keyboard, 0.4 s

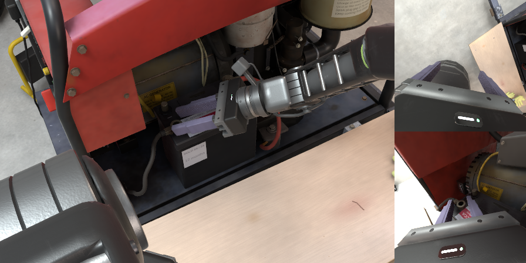R -84 694 610, -90 42 12, 13 0 99, 39. L -75 430 80, 0 100 0, 31 0 95, 110. Camera 903, -6 77 64, 100 7 0

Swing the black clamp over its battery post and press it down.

R> a6 f9 w1 x5
